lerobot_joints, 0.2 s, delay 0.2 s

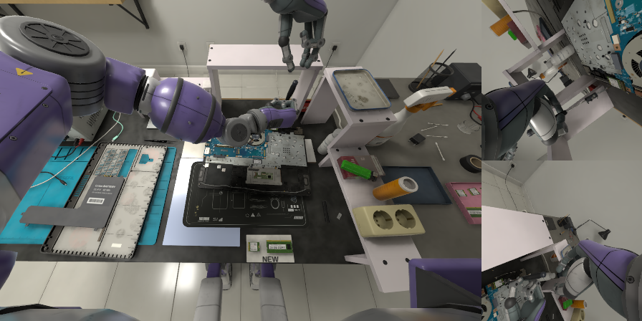R joints 145 9 -121 74 99 -112 110, 531 -133 275, -38 -19 -90, 39 -92 3, 22, tips 15 28 124, 23 65 125, 6 65 125, -10 40 66. L joints 114 15 -125 100 -47 -43 43, 551 -139 146, 94 -32 -7, 33 94 11, 0, tips 18 -39 106, 19 -55 109, 7 -45 63, -10 -44 55. Torso joints 383. Base. Head 0 63. Camera 164 0 502, 45 0 -89, 0 -100 0
{"right_j1.pos": 144.7, "right_j2.pos": 8.7, "right_j3.pos": -121.3, "right_j4.pos": 73.5, "right_j5.pos": 99.2, "right_j6.pos": -112.4, "right_j7.pos": 110.5, "right_grip.pos": 23, "right_thumb_x.pos": 14.8, "right_thumb_y.pos": 28.2, "right_thumb_z.pos": 123.9, "right_index_x.pos": 23.5, "right_index_y.pos": 65.0, "right_index_z.pos": 125.0, "right_middle_x.pos": 5.9, "right_middle_y.pos": 65.5, "right_middle_z.pos": 125.4, "right_ring_x.pos": -9.7, "right_ring_y.pos": 40.0, "right_ring_z.pos": 65.9, "left_j1.pos": 114.1, "left_j2.pos": 15.3, "left_j3.pos": -125.4, "left_j4.pos": 100.2, "left_j5.pos": -46.5, "left_j6.pos": -42.6, "left_j7.pos": 43.1, "left_grip.pos": 0, "left_thumb_x.pos": 17.5, "left_thumb_y.pos": -39.0, "left_thumb_z.pos": 106.0, "left_index_x.pos": 18.5, "left_index_y.pos": -55.4, "left_index_z.pos": 108.5, "left_middle_x.pos": 6.7, "left_middle_y.pos": -45.3, "left_middle_z.pos": 62.9, "left_ring_x.pos": -10.4, "left_ring_y.pos": -43.6, "left_ring_z.pos": 55.3, "t1.pos": 383.1, "forward.pos": 0.0, "left.pos": 0.0, "turn_left.pos": 0.0, "pan.pos": -0.1, "tilt.pos": 62.9}

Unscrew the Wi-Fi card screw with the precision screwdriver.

{"right_j1.pos": 144.7, "right_j2.pos": 8.7, "right_j3.pos": -121.3, "right_j4.pos": 73.5, "right_j5.pos": 99.2, "right_j6.pos": -112.4, "right_j7.pos": 110.5, "right_grip.pos": 23, "right_thumb_x.pos": 14.7, "right_thumb_y.pos": 28.2, "right_thumb_z.pos": 123.9, "right_index_x.pos": 23.4, "right_index_y.pos": 65.0, "right_index_z.pos": 125.0, "right_middle_x.pos": 5.8, "right_middle_y.pos": 66.0, "right_middle_z.pos": 125.6, "right_ring_x.pos": -9.7, "right_ring_y.pos": 40.0, "right_ring_z.pos": 66.0, "left_j1.pos": 113.9, "left_j2.pos": 15.4, "left_j3.pos": -125.3, "left_j4.pos": 100.1, "left_j5.pos": -46.9, "left_j6.pos": -42.7, "left_j7.pos": 43.4, "left_grip.pos": 0, "left_thumb_x.pos": 21.0, "left_thumb_y.pos": -63.8, "left_thumb_z.pos": 87.2, "left_index_x.pos": 26.7, "left_index_y.pos": -25.7, "left_index_z.pos": 81.3, "left_middle_x.pos": 6.7, "left_middle_y.pos": -45.4, "left_middle_z.pos": 62.9, "left_ring_x.pos": -10.4, "left_ring_y.pos": -43.6, "left_ring_z.pos": 55.2, "t1.pos": 383.1, "forward.pos": 0.0, "left.pos": 0.0, "turn_left.pos": 0.0, "pan.pos": -0.1, "tilt.pos": 62.8}
